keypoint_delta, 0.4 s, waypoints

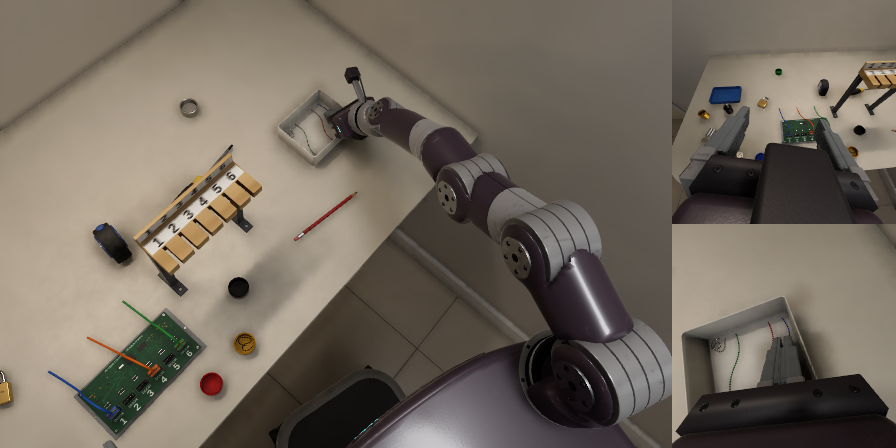R 104 1002 654, -40 77 49, 78 0 63, 2. L -229 709 -59, -59 50 64, 78 13 61, 94. Base. Camera 1025, 10 92 37, 99 -11 0

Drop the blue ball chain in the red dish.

R499484500498499499506499504 L499500498502500502500501504
